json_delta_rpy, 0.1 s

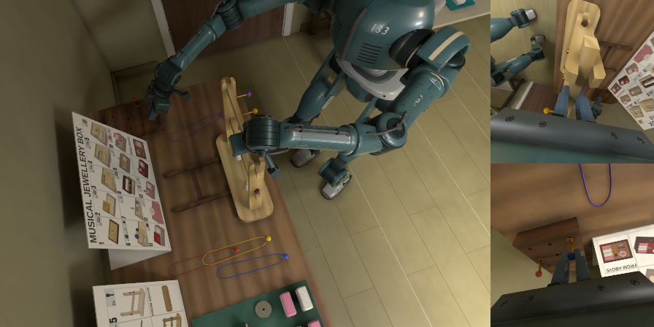R 683 -352 80, 47 -17 -87, 35 94 0, 12. L 575 72 329, -14 -39 -91, 93 -37 1, 13. Base. Camera 840 409 1097, -26 -35 -90, -78 62 -2

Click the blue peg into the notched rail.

{"right": {"position": {"x": 0.4, "y": -0.4, "z": -0.3}, "grip": 0.00}, "left": {"grip": 0.00}}
